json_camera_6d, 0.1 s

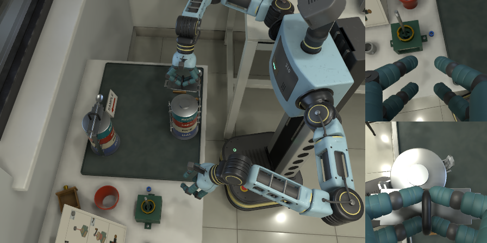R -1 -133 1237, -7 84 54, -99 -14 8, 3, tips 19 -9 108, 19 10 108, -19 9 108, -19 -9 108. L 23 195 1070, -56 30 77, 23 -84 49, 18, tips 18 17 131, 19 -17 131, -19 -17 131, -19 17 131. Base. Camera 1260, 0 -50 -87
{"right": {"position": [-0.001, -0.133, 1.237], "rotation": [-0.139, 0.525, -0.840, -0.987, -0.137, 0.077], "gripper": 0.003, "thumb": [0.019, -0.009, 0.108], "index": [0.019, 0.010, 0.108], "middle": [-0.019, 0.009, 0.108], "ring": [-0.019, -0.009, 0.108]}, "left": {"position": [0.023, 0.195, 1.070], "rotation": [-0.797, -0.455, -0.398, 0.233, -0.839, 0.491], "gripper": 0.018, "thumb": [0.018, 0.017, 0.131], "index": [0.019, -0.017, 0.131], "middle": [-0.019, -0.017, 0.131], "ring": [-0.019, 0.017, 0.131]}, "base": [0.000, 0.000, 0.000]}

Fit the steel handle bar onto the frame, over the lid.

{"right": {"position": [0.006, -0.105, 1.227], "rotation": [0.055, 0.525, -0.850, -0.998, 0.050, -0.034], "gripper": 0.000, "thumb": [0.019, -0.004, 0.105], "index": [0.019, 0.001, 0.102], "middle": [-0.019, 0.001, 0.102], "ring": [-0.019, -0.001, 0.102]}, "left": {"position": [0.023, 0.195, 1.070], "rotation": [-0.796, -0.455, -0.399, 0.234, -0.840, 0.490], "gripper": 0.018, "thumb": [0.018, 0.017, 0.131], "index": [0.019, -0.018, 0.130], "middle": [-0.019, -0.017, 0.130], "ring": [-0.019, 0.018, 0.131]}, "base": [0.000, 0.000, 0.000]}
